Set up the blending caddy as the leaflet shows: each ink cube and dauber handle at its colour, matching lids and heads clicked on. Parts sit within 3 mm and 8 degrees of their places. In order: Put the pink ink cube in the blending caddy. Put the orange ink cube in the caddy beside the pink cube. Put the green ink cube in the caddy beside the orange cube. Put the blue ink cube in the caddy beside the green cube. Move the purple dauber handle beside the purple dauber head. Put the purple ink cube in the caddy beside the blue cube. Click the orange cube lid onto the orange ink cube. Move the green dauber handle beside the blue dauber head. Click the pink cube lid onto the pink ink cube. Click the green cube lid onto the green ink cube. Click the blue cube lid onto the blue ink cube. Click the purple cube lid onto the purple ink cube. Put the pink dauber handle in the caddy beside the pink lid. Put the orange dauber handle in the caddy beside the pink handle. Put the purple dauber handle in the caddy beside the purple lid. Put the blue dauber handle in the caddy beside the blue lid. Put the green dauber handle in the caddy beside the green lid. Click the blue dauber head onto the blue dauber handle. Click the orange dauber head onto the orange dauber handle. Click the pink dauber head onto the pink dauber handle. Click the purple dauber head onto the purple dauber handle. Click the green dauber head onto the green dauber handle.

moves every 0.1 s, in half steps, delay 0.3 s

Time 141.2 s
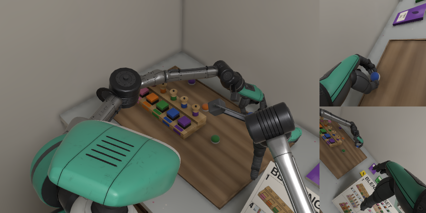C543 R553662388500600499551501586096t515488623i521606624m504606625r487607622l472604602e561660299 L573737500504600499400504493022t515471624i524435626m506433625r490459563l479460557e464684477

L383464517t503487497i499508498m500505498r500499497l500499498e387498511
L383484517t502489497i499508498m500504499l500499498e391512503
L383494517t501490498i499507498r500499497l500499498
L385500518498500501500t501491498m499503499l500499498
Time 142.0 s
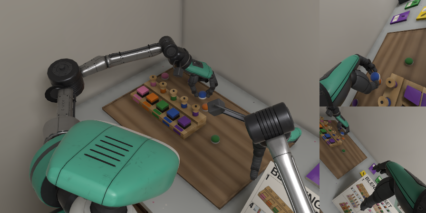C543 R553662388500600499551501586096t515488623i521606624m504606625r487607622l472604602e561660299 L527721508506600500400506492023t515473624i524435626m506433625r490458557l478458552e419685480

Lt501492498
hold
hold
L498508501498502501500
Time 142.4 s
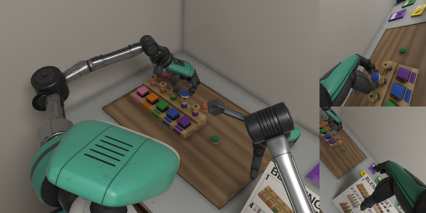C543 R553662388500600499551501586096t515488623i521606624m504606625r487607622l472604602e561660299 L518721509505600500400505493023t515473624i524435626m506433625r490458556l478458551e414687479

L496518501496502499500
L496524501
L498522501t502491498
L500514500
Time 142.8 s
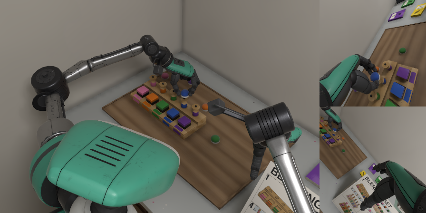C543 R553662388500600499551501586096t515488623i521606624m504606625r487607622l472604602e561660299 L517722509505600498400505493023t515473624i524435626m506433625r490457556l478458551e414688479

hold
Lt502490498i498507498
L500504500
Lt502487497i498509497m500504499
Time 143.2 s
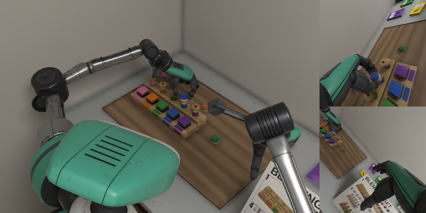C543 R553662388500600499551501586096t515488623i521606624m504606625r487607622l472604602e561660299 L517726510506600497400505493023t515472624i524435626m506433625r490457556l478458551e414689479

L500510500t503478493i498513496m500509497r500500501
L500518500t504470488i498517494m500513495
L500522500t504469488
L498526501i497518494r500499499
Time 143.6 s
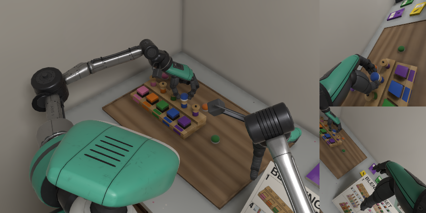C543 R553662388500600499551501586096t515488623i521606624m504606625r487607622l472604602e561660299 L517726510505600497400505493023t515472624i524435626m506433624r490457556l478458551e414689479

L498526501
Lt503471489i497516495
Lt503472490
Lt503473490i498515495m500511496
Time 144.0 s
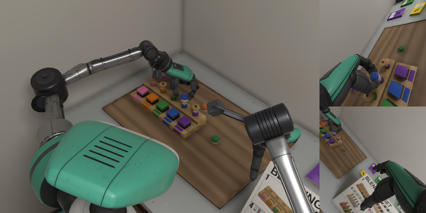C543 R553662388500600500551500586096t515488623i521606624m504606625r487607622l472604602e561660299 L517726509507600498400506493021t515471624i524435626m506434624r490457556l478458551e413689479

L499522503t502480494i498511497m500508498
L499504503t501493498i499504499m500503499
L500486500t500499500i500501500m500501500
L500484500t500499500i500501500
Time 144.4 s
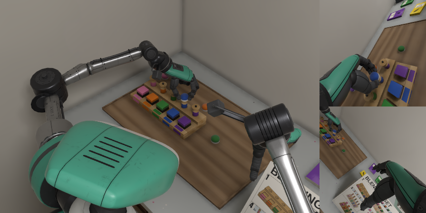C543 R553662388500600500551500586096t515488623i521606624m504606625r487607622l472604602e561660299 L517726509507600498400506493021t515471624i524436626m506434624r490457556l478458551e413689479

hold
Lt501495499i499503499m500500501r500503510l501503508
Lt501490498i499506499m500502500r500503508l501503506
Lt501488497i499507498m500504499r500501503l501501502
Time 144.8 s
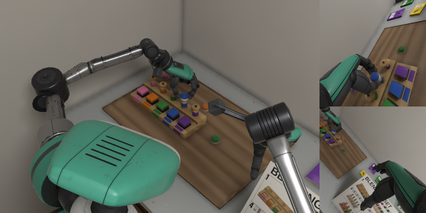C543 R553662388500600499551501586096t515488623i521606624m504606625r487607622l472604602e561660299 L517724510505600497400505493025t515474624i524435626m506433625r490457556l478458551e414689479

Lt501491498i499505498m500503498r500500498
L500506500t501497499i499502499m500501499r500500498l500500499
L500512500t500501500i500499500m500499500r500500501l500501501
L500512500t500502500i500499500m500499501
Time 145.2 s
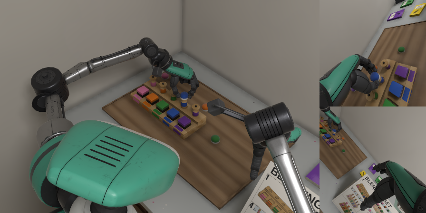C543 R553662388500600499551501586096t515488623i521606624m504606625r487607622l472604602e561660299 L517724509505600497400505493023t515472624i524435626m506433625r490459562l479460556e414688479

L500504500t500502500i500498500m500498500r500500501l500500501
L498498501t500503500i500497500m500497500
L497494499t500504500i500496500m500496500
L497484499t500509500i500490500m500491500r500500502l500500501
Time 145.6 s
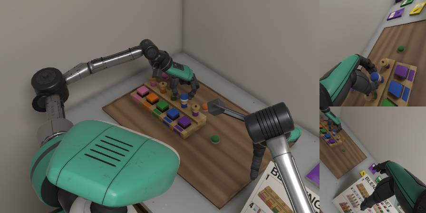C543 R553662388500600499551501586096t515488623i521606624m504606625r487607622l472604602e561660299 L517726510505600497400505493026t515474624i524434626m506432625r490459562l479461556e414689479

L500474500t500510500i500489500m500491500l500500502
L507462502m500494500
Re499500498 L514454503r500500502l501500502e520476503
L532462512501500504500t501501500i499499500
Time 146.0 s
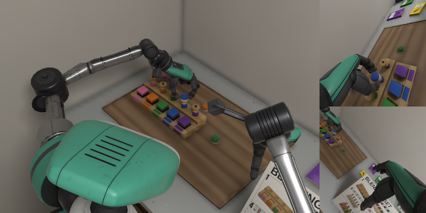C543 R553662388500600499551501586096t515488623i521606624m504606625r487607622l472604602e561660299 L517724510505600497400505493040t514480624i524426626m506425625r490460563l478461557e414688479

L552480520502500506500
L566506523502500506500
L573522525502500506500
L564542524502500506500
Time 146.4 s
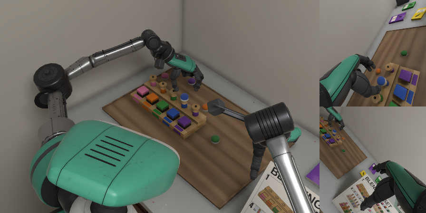C543 R553662388500600499551501586096t515488623i521606624m504606625r487607622l472604602e561660299 L522716511504600498400504493050t515486624i524420626m506421625r490460566l479461559e422683480

L549562518
L527574511503498501500e527514503
L510576505e510514503
L502562499
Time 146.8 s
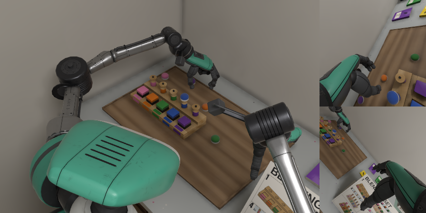C543 R553662388500600499551501586096t515488623i521606624m504606625r487607622l472604602e561660299 L535722516499600498400499494050t515486624i523420626m506421625r490460566l479461559e437682482

L497542499
L498522501
L500508500
hold
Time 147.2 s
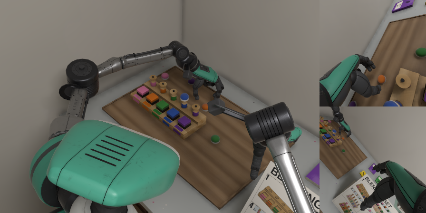C543 R553662388500600499551501586096t515488623i521606624m504606625r487607622l472604602e561660299 L538736517499600499400499493050t515486624i523420626m506421625r490460566l479461559e438685482

hold
L499520498t500499500i500501500m500501500
L499538498t500493500i500507500m500507500
L499538498t500488500i500512500m500512500
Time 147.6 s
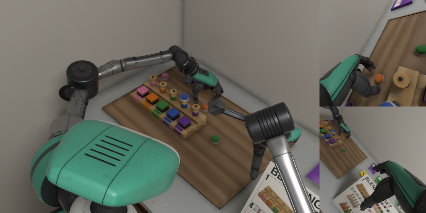C543 R553662388500600499551501586096t515488623i521606624m504606625r487607622l472604602e561660299 L538738517499600499400499493050t515486624i523420626m506421625r490460566l479461559e438685482

L500520500t500488500i500513500m500512500
L500508500t500497499i500503499m500502499
Lt501484496i499509498m500508497r500500498l500500498
Lt500497499i500504499m500502499r499500500l499500500
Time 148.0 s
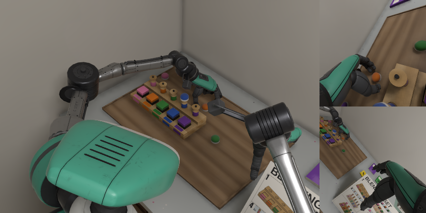C543 R553662388500600499551501586096t515488623i521606624m504606625r487607622l472604602e561660299 L538744517499600499400499493034t515478624i523429626m506430625r490460566l479461559e438688483

Lt501483496i499511498m500510498r500500499l500500499
Lt503469488i498518494m499516494r500500497l500499498
Lt504463483i497520493m499518492l501499497
Lt504467486i498517494m499515493r500500497
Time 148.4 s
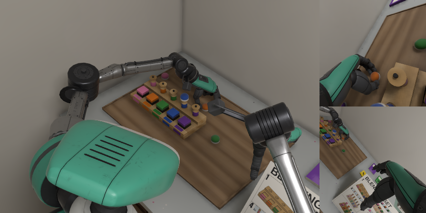C543 R553662388500600499551501586096t515488623i521606624m504606625r487607622l472604602e561660299 L538745517499600499400499493024t515473624i524434625m506433624r490460565l478461559e438688483

L500496500t503470489m500515494r500500497l501499498
L500486500t502475491i498515495m500513495l500500498
L498470501t502480494i498512497m500511497r500500497l500500498
L492446501t501485496i498509498m499508498r500499497l500500498
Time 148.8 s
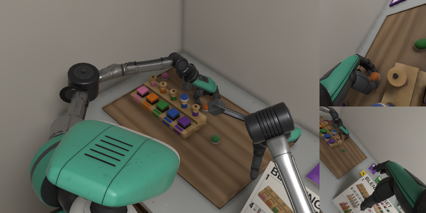C543 R553662388500600499551501586096t515488623i521606624m504606625r487607622l472604602e561660299 L538745517499600499400499493021t515471623i524435625m506435624r490460562l479460556e438688483

L481424505t501489497i499507498m499506498l500499498
L452412515t501492498i499505499m500504498r500499498l500499498e463476497
L422416526t501494499i499503499m500503499r499499498e444482493
L398438535r499499499e431500491
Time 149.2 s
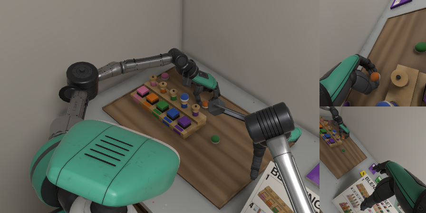C543 R553662388500600499551501586096t515488623i521606624m504606625r487607622l472604602e561660299 L537737517499600499400499493022t515473624i524436625m506435625r490459558l479460553e436685482

L386460539499502498500t501490498i499505499m500504499e426510489
L384484538t501488497m500505498r500499500
L394496536t501487497i499507498m500506498
L418506527t501488497i499507498l500499499
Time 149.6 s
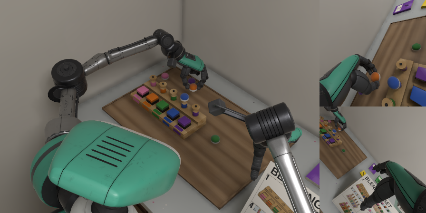C543 R553662388500600499551501586096t515488623i521606624m504606625r487607622l472604602e561660299 L520722523500600500400500493024t515474624i524435625m506435625r490458556l478459552e422684481

L447508517t501489497r500499499
L475504507
L492500503
hold
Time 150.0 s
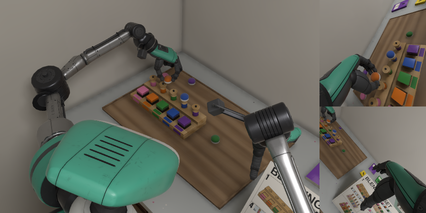C543 R553662388500600499551501586096t515488623i521606624m504606625r487607622l472604602e561660299 L501721530501600499400501494023t516473624i524435625m506435625r490457556l478458551e412688478

L500500500
Lt501487497
hold
hold
L500500500
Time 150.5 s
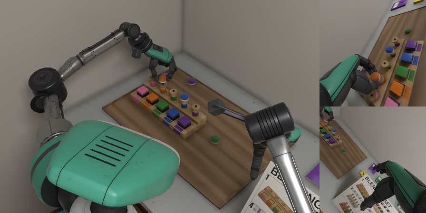C543 R553662388500600499551501586096t515488623i521606624m504606625r487607622l472604602e561660299 L499721530500600499400500494023t516473624i524435625m506435625r490457556l478458551e412688478

hold
Lt501489497
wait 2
L500506500t501487497
L500514500502498499500i499507498m500506498
L500520500t501486497
L500522500
L500514500t501487497
Lt501488497
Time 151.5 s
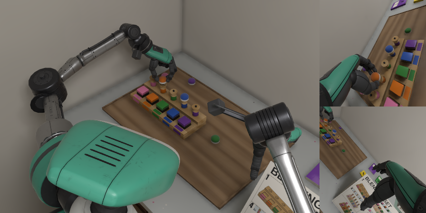C543 R553662388500600499551501586096t515488623i521606624m504606625r487607622l472604602e561660299 L499723531501600500400501493023t516473624i524435625m506435625r490457556l478458551e411689478

Lt501489497i499506498
Lt501490498i499506499
Lt501486497i499507499r500500501
L498510501t502477493i498512497m499510496r500501501l501501501
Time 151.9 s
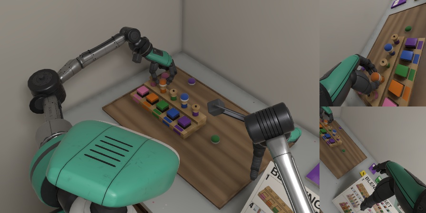C543 R553662388500600499551501586096t515488623i521606624m504606625r487607622l472604602e561660299 L499725531501600500400501493023t516474624i524436626m506435625r490457556l478458551e411690478

L498518501t503469488i498515494m499514494
L498524501t503471490i498515495
L498528501t503473490m500513495r500499499
Lt503472490m500514495l500499499
Lt502473490m500513495
Lt502474491
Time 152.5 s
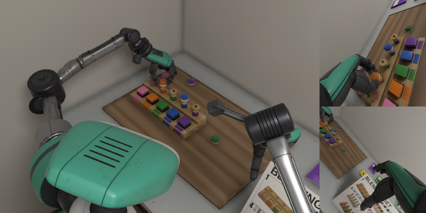C543 R553662388500600500551500586096t515488623i521606624m504606625r487607622l472604602e561660299 L499726530502600501400502493021t515472624i524436625m506436624r490458557l478459552e411690478

Lt502475492i497513496m500512496
L497522503t501481495i498510497m500509497
L497504503t500493498i500503499m500503499
L499488503t500499500i501501500m500501500
L499486503i500501500
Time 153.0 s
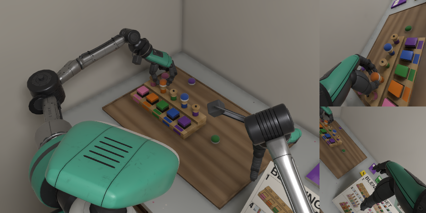C543 R553662388500600500551500586096t515488623i521606624m504606625r487607622l472604602e561660299 L499726530502600501400502493021t515473624i524436625m506436624r490457556l478458551e411690478

L500488500i499501500m500499500r500503510l501503509
Lt500492499i498503499m500502499r500503509l501503508
L499496498t501488498i498505499m500504499r500501505l501501504
Li499506498r500500497l500500498
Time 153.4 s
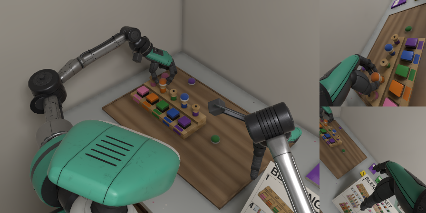C543 R553662389500600499551501586096t515488623i521606624m504606625r487607622l472604602e561660299 L499724531501600500400501493025t515475624i525436626m506435625r490457556l478458551e411690478

Lt501492498i499505499r500500497
Lm500503499r500500497l500500498
Lt501494499i499504499r500499497l500499498
Lt500495499r500499498
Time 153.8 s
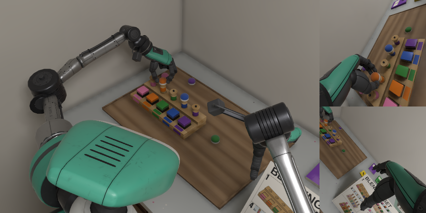C543 R553662388500600499551501586096t515488623i521606624m504606625r487607622l472604602e561660299 L499724531501600500400501493023t515473625i524435626m506434625r490459562l479460556e411689478

hold
L500504500t500497500i500502500m500501500
L500512500t500499500i500499500m500499500r500500501l500501501
L500514500t500501500
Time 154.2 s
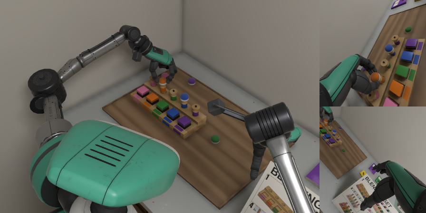C543 R553662388500600499551501586096t515488623i521606624m504606625r487607622l472604602e561660299 L499724531501600500400501493024t515474625i524436626m506434625r490459559l478460554e411689478

L500506500i500498500m500498500l500500501
L498498501t500502500i500498500m500498500
L497494499t500503500i500497500m500497500
L499488504500498500500t500508500i500490500m500492500r500500502l500500502
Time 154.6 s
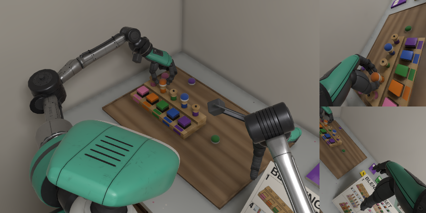C543 R553662388500600499551501586096t515488623i521606624m504606625r487607622l472604602e561660299 L499726531501600500400501493026t515475625i524434626m506433625r490459560l478460554e411690478

L500478513500494500500t500510500i500488500m500489500r500502503
L500470536500484500500t500507500r500501505
L501470568500470500500r500501503l500500502
L503492597499458503500e552476515
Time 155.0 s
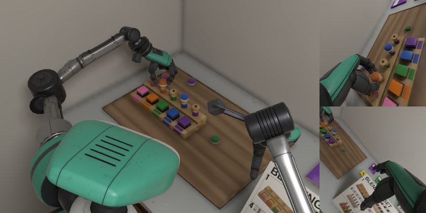C543 R553662388500600499551501586096t515488623i521606624m504606625r487607622l472604602e561660299 L499724531501600500400501492038t515480625i524427626m506427625r491459561l478460556e412689478

L505530613499450503500r500500502e565480515
L503560609501450502500l501501502
L501578591503458501500
L502572563503472501500
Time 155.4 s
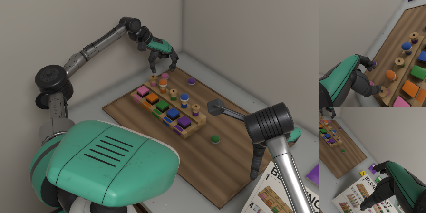C543 R553662388500600500551500586096t515488623i521606624m504606625r487607622l472604602e561660299 L500721547500600499405500469050t515485625i524421626m506421625r491460565l478460558e423685481

L499554532503484501500
L500530511
hold
hold
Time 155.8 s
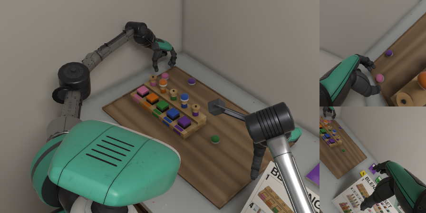C543 R553662388500600499551501586096t515488623i521606624m504606625r487607622l472604602e561660299 L501735563500600498416499445050t515486625i524420626m506420625r491460566l479461559e434688483

hold
L502522499t500497500i500503500m500503500
L506540500t500491500i500509500m500509500
L504538501t500488500i500513500m500512500
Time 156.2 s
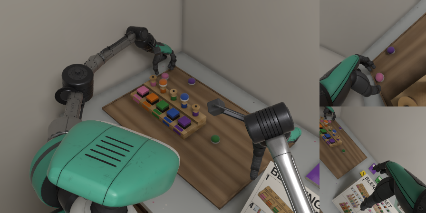C543 R553662388500600499551501586096t515488623i521606624m504606625r487607622l472604602e561660299 L501738564499600499417499444050t515486625i524420626m506420625r491460566l479461559e434689483

L502520499t500491500i500509500m500509500
L499508498t501488497i499507498m500506498r499500499l500500499
Lt500499500i500503500m500502500r499500500l500500501
L500500500499500498500t500497499i500504499m500502499l500499500
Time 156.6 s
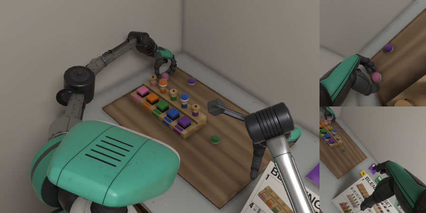C543 R553662388500600499551501586096t515488623i521606624m504606625r487607622l472604602e561660299 L502744564499600499417499444031t515476625i524431626m506430626r491460566l479461559e434691483

Lt501486497i499510498m500507498r500499498l500500499
Lt503473491i498514496m499512496r500500497l501500497
Lt503472490m499512495l501500497
Lt503475492i498513496m499511496r500500497
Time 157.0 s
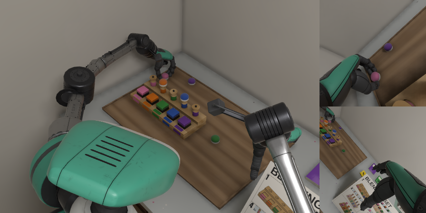C543 R553662388500600499551501586096t515488623i521606624m504606625r487607622l472604602e561660299 L502745564500600499417499444025t515474624i524434626m506433625r490460566l479461560e434692483

L500496500t502480494i498512497m500510497r500500497l501500498
L500486500t502483495i498510497m500508497l500500498
L499470498t502486496i499508498m500506498r500500497l500500498
L499446496t501490497i499506498m500505498l500500498
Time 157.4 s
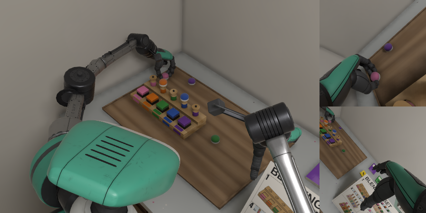C543 R553662388500600499551501586096t515488623i521606624m504606625r487607622l472604602e561660299 L502745564500600499417499444022t515472624i524435625m506434625r490460563l479461556e434691483

L497424492500502500500t501492498m500503499r500499497l500499498e492468495
L488414472500510500500t501493499i499504499l500499498
L476416447500518500500t501491498i499505499
L461438423500524500500t501488498i499506499m500504499r500499499l500499499
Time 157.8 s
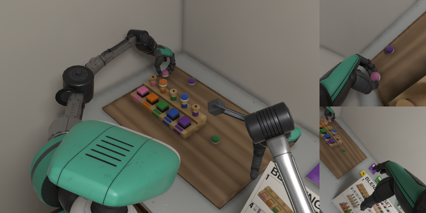C543 R553662388500600499551501586096t515488623i521606624m504606625r487607622l472604602e561660299 L501737564500600499417500444023t515473624i524435626m506434625r490460559l479460554e433688483

L452462409499528498500r500499499l500499499
L457484418497526499500t501490498
L469496437498522501500t501492498i499505499m500504499r500499499
L483504466t501494498m500503499
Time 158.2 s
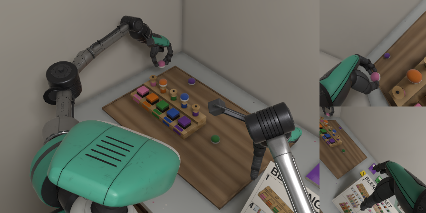C543 R553662388500600499551501586096t515488623i521606624m504606625r487607622l472604602e561660299 L495722552500600500410500456023t515473624i524435626m506434625r490459558l478459552e416687479

L493506488t501496499i499504499m500502499r500499501l501500501
L499506496t501496499i500503499m500501499r500500502l501501502
Lt501495499r500501503l501501503
Lt501492499i499504499m500502500l500501502
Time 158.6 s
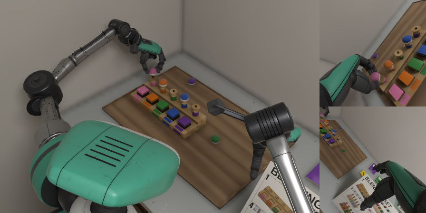C543 R553662388500600499551501586096t515488623i521606624m504606625r487607622l472604602e561660299 L490721541500600500406500467024t515473624i524435626m506434625r490458557l478459551e408690477

Lt501489497i499506498m500504499r500500499l500500499
L500500500t501488497i499507498m500505498
L501506502497502499500t501490497i499506498m500505498r500499498
L501512504t501491498m500504499r499499498l500499499
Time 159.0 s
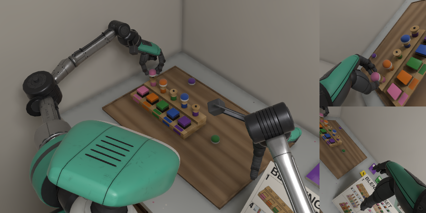C543 R553662388500600499551501586096t515488623i521606624m504606625r487607622l472604602e561660299 L489722541500600500406500467024t515473625i524434626m506434625r490459560l479460554e408690477

L501518502t501490498l500499499
L500520500499500498500t501487497i499507498m500505498l500499499
L500514500r500499499
Lt501488497m500505498
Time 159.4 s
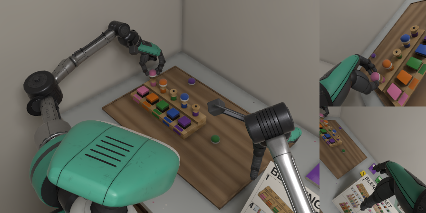C543 R553662388500600499551501586096t515488623i521606624m504606625r487607622l472604602e561660299 L490723541501600498405500468023t515473624i524435625m506434625r490458557l478459552e408690477

hold
hold
L500510500t502480494i498510497m500508497
L500518500t503470489i497515495m500513495
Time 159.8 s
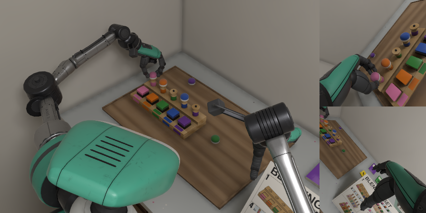C543 R553662388500600499551501586096t515488623i521606624m504606625r487607622l472604602e561660299 L490725541502600498405501468023t515473624i524435625m506434625r490457556l478458551e408691477

L498522501t504469488i497516495m499514495
L498526501t504469488
L498528501499500503500i498517495
Lm500514494
